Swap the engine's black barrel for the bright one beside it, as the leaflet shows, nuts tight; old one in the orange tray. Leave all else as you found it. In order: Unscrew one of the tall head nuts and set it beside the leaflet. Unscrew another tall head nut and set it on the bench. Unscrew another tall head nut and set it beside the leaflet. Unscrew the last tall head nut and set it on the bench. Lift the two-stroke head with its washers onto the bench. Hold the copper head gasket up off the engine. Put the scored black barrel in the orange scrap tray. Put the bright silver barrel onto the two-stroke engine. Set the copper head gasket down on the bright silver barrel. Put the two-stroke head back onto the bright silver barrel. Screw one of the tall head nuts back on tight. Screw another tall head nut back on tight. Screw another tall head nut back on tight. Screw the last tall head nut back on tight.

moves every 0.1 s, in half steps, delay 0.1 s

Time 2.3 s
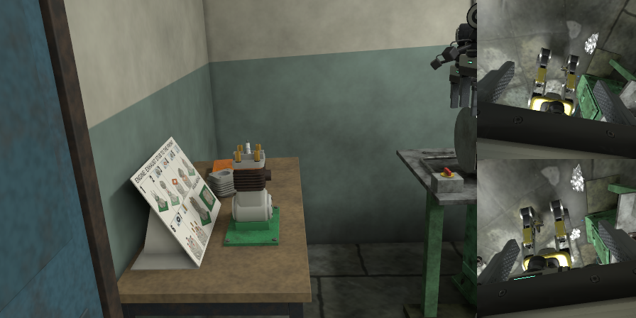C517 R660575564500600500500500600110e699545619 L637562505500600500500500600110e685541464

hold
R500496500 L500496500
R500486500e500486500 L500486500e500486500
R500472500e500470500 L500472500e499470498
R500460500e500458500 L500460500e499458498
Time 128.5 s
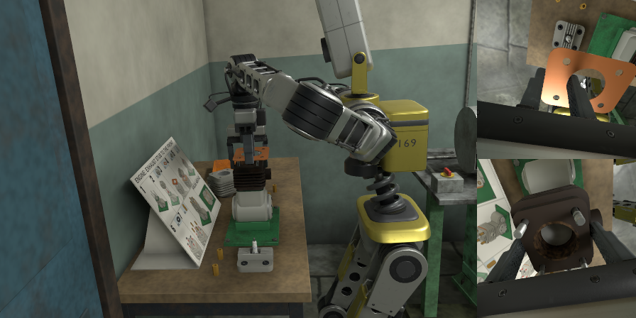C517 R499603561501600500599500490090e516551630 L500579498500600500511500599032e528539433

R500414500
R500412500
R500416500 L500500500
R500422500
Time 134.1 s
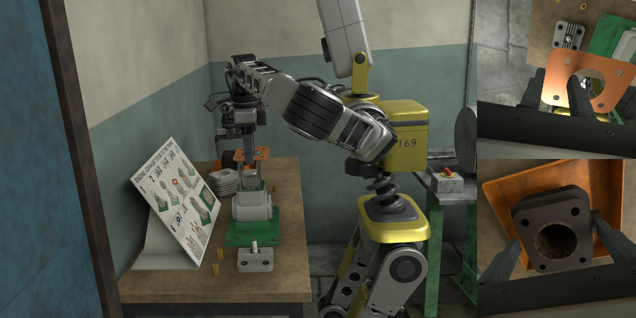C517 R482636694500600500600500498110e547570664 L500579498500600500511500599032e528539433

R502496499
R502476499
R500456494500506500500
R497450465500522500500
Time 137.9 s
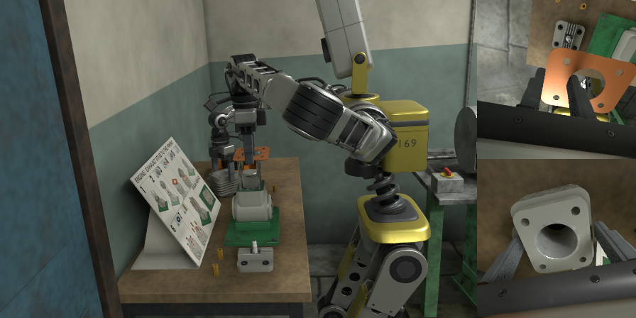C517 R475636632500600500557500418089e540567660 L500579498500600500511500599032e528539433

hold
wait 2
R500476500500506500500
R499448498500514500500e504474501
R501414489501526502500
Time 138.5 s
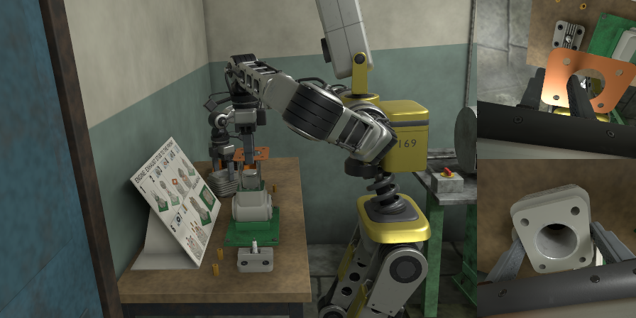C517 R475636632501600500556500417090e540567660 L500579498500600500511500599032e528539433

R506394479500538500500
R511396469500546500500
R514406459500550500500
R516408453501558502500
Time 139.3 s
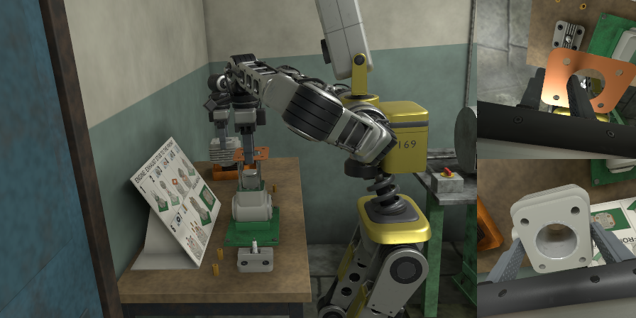C517 R479599618500600500489500401090e539552657 L500579498500600500511500599032e528539433

R520404440501560502500e491444473
R524410435501562502500e489446468
R526420426500564500500e487448462
R529432416500566500500e487448456
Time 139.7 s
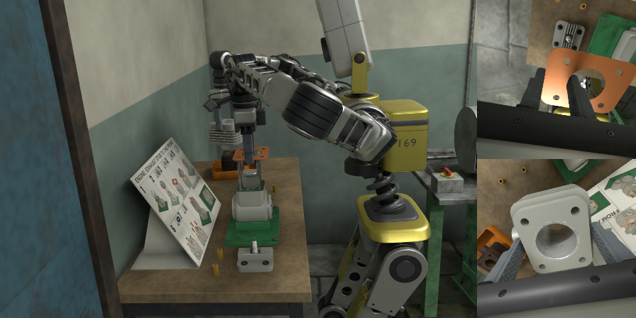C517 R484580605500600500447500415090e537541651 L500579498500600500511500599032e528539433

R531442409500566500500e488448451
R533456404500564500500e487450448
R534466402500564500500e488452445
R536478399500562500500e488454441
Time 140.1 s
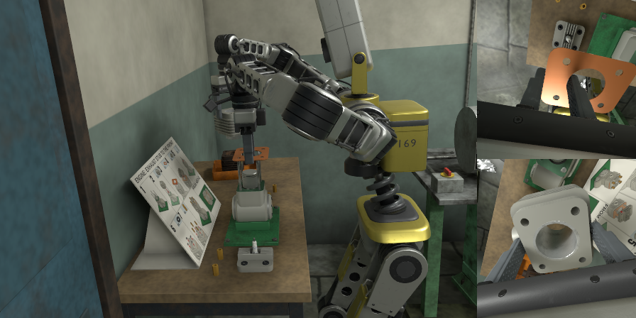C517 R490569587500600500414500450090e534530641 L500579498500600500511500599032e528539433

R536488399500562500500e492458437
R529500412500558500500e493466443
R523512431500552500500e495476453
R514524461500536500500e496488476
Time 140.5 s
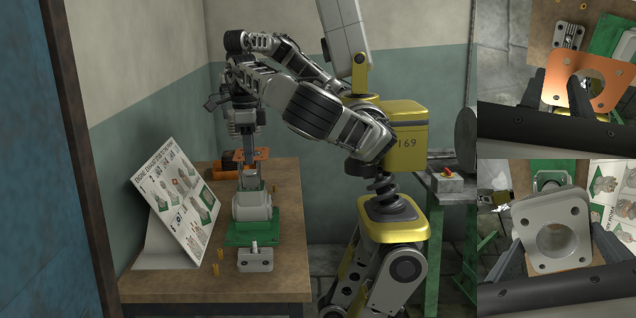C517 R497567566500600500400500492090e532522628 L500579498500600500511500599032e528539433

R506528485500518500500e496500493
R500518500e496504501
Re499502503
R500494500
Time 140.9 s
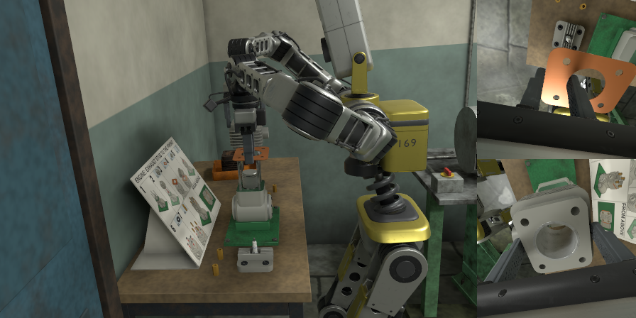C517 R499573561500600501400500510090e531521625 L500579498500600500511500599032e528539433

hold
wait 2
R502496499
R503500497
R503504497
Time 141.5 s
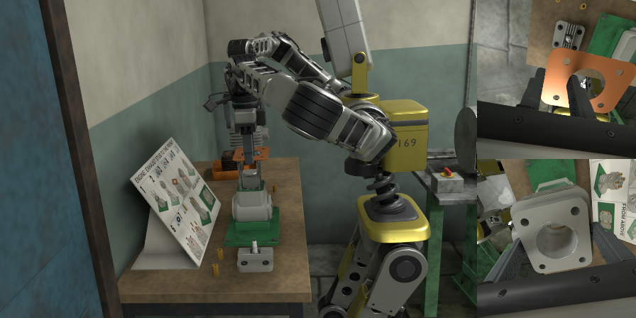C517 R499573561500600500400500509090e530521625 L500579498500600500511500599032e528539433

R501506497
R500506500
R500504500
R502504499498502501500
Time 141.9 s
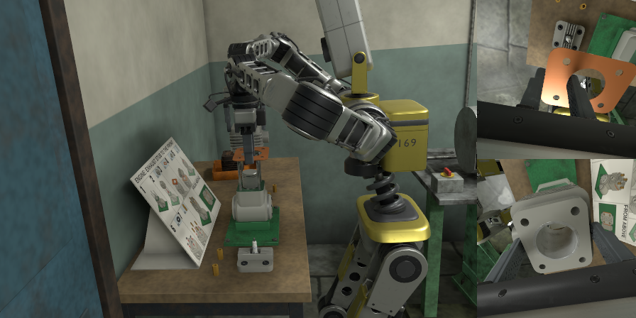C517 R499576560500600501400500509090e530522625 L500579498500600500511500599032e528539433

R502506499
hold
R500498500
hold
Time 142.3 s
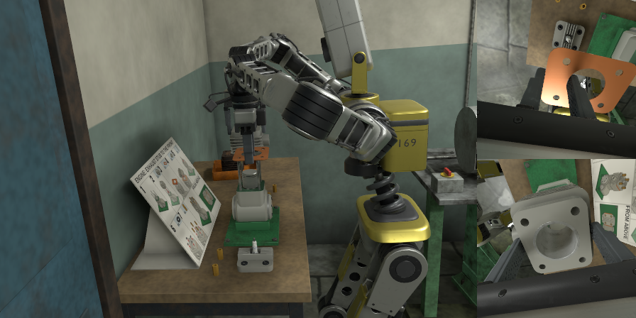C517 R499578560500600500401500510090e530522626 L500579498500600500511500599032e528539433

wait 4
R502492499
hold
hold
hold
R502514499
R502532499
R502544499
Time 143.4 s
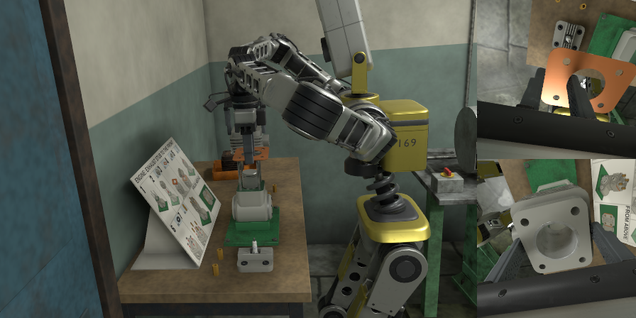C517 R499579560500600500401500510090e529523626 L500579498500600500511500599032e528539433

R502544499
R502542499
R502542499
R502542499
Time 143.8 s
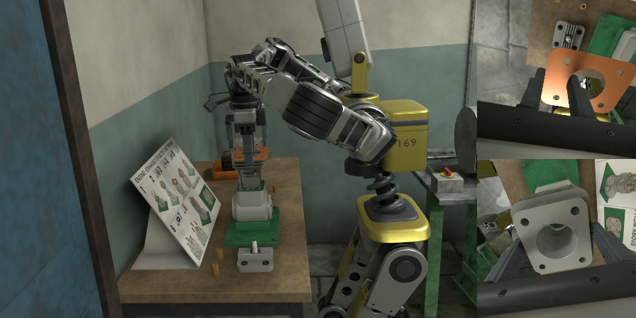C517 R499590560500600500401500510090e527526627 L500579498500600500511500599032e528539433

R502542499
R502538499
R502534499
R501524497
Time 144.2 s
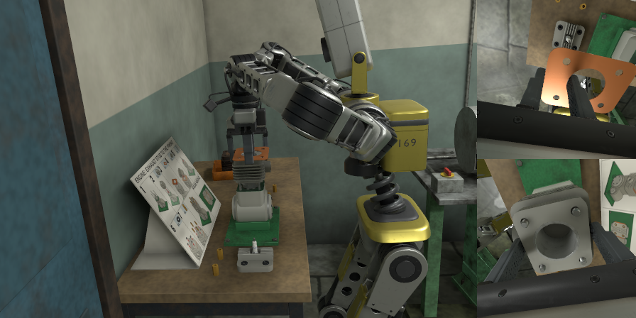C517 R499600560500600500401500510090e524529626 L500579498500600500511500599032e528539433

R501516497
R501510497
R502508499
R504504499499500498500
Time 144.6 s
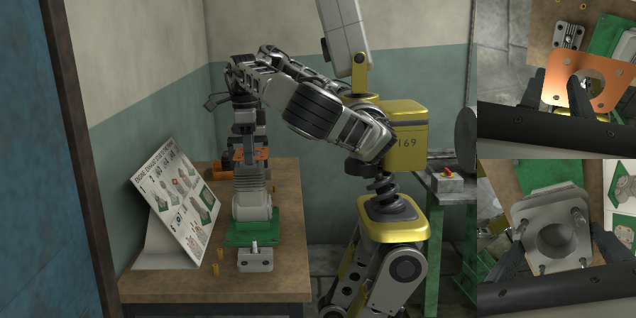C517 R499605560500600500401500510090e522531626 L500579498500600500511500599032e528539433

hold
R501502497
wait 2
R500494500500500500500
hold
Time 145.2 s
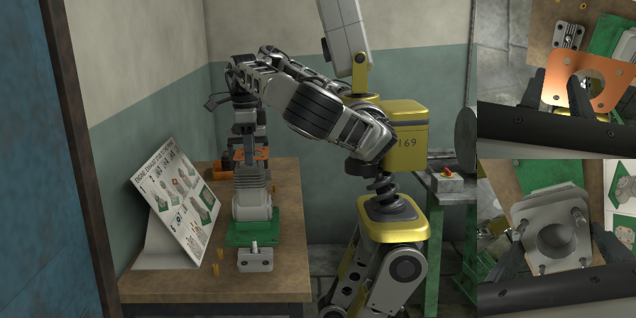C517 R499605560500600499401500510090e522532626 L500579498500600500511500599032e528539433

hold
hold
hold
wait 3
R502500499500500500520
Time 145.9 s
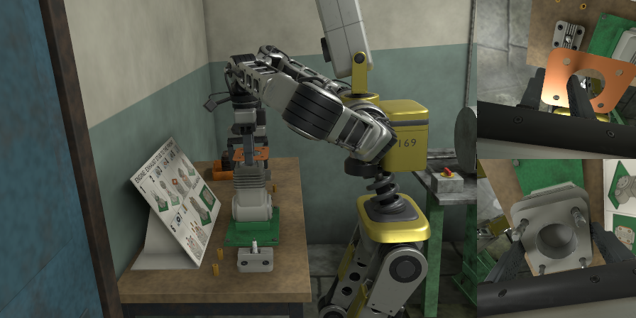C517 R499605560500600499401500510090e522532626 L500579498500600500511500599032e528539433

hold
hold
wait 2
R501500502
R501496502
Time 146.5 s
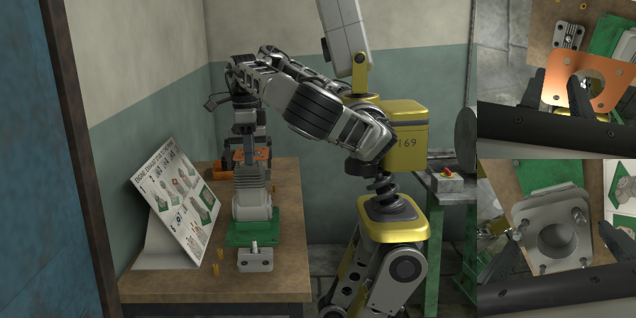C517 R499605560500600499401500510110e522532626 L500579498500600500511500599032e528539433

R502476499502500499500
R501452497
R501426502
R503412509499494498500
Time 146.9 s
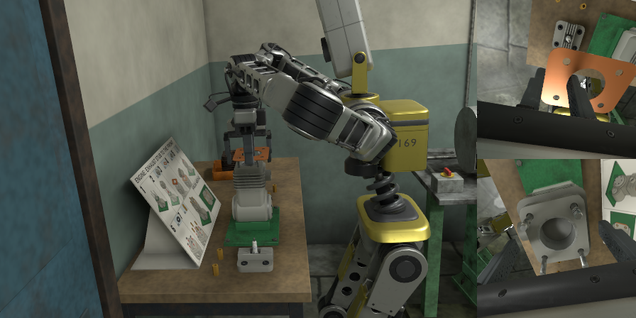C517 R499599560500600500401500510110e524530626 L500579498500600500511500599032e528539433

R507420521500474500500
R509442533500450500460
R512468540500428500460
R512484542500416500460
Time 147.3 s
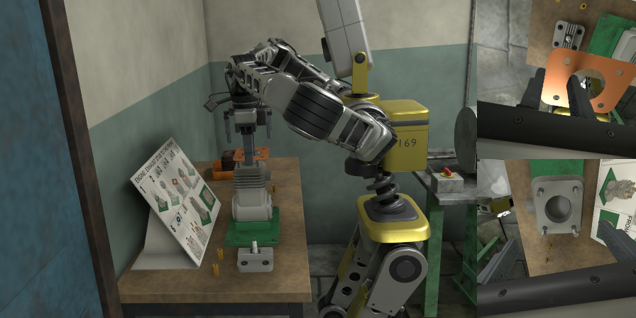C517 R501583565500600500401500485110e529526631 L500579498500600500511500599032e528539433

R513494546500410500500
R514500548500410500500
R515504550500410500460
R514506548500408500460
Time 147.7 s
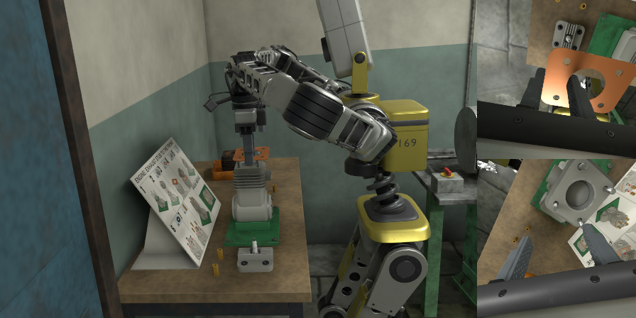C517 R504582575500600499431499428070e531533641 L500579498500600500511500599032e528539433

R513510544500408500460e519528538
R512514542501408502485 L500500506
R512516540501410502500 L499502530
R512520540502410499500 L497506560
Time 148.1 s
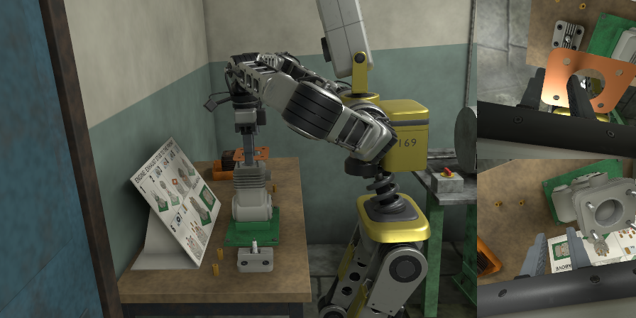C517 R507585585499600499491499400025e535540649 L500579499500600500511500599032e528538433

R512526540502408499500 L496508588
R511532539500408500500 L495510605
R510536535500408500500e525534530 L495510611e450466595
R509540533500408500500 L494512614e456470601
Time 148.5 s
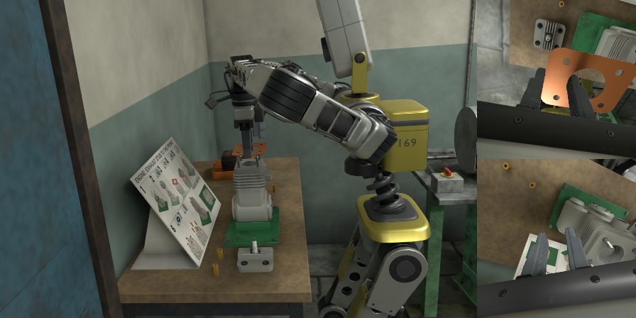C517 R509591593500600500555500416025e539548656 L499581518500600499511501599032e518533446

R510542528500408500500 L494512614e461478604
R508544525500410500500 L495514611e466488604
R508544523500410500500 L495522603e471498596
R507544521500408500500 L495532586e477508582
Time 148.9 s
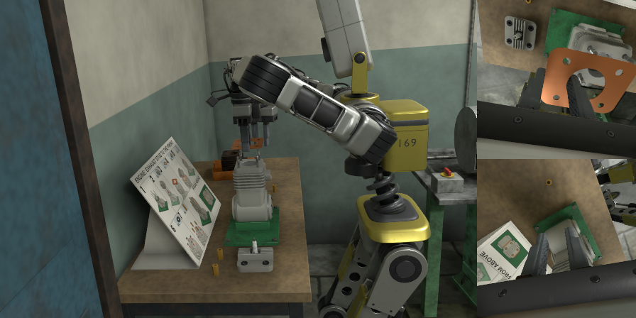C517 R511600599500600500595500468025e544555661 L498584541500600499511501599032e510528468

R506542519500408500500 L498540549e482514548
R505542520500408500500 L499538517e489512518
R508548523500408500500 L499522503
R510556528500410500500
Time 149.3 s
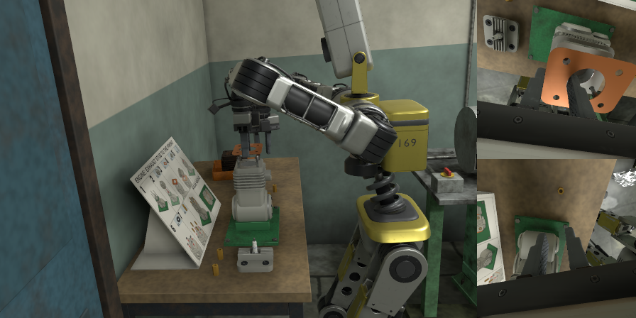C517 R512609603500600500594500534025e548561664 L498592550500600500511500599032e506530479

R510556528500410500500
R508552523500408500500
R505550521500408500500
R505554520498414501500e522514509
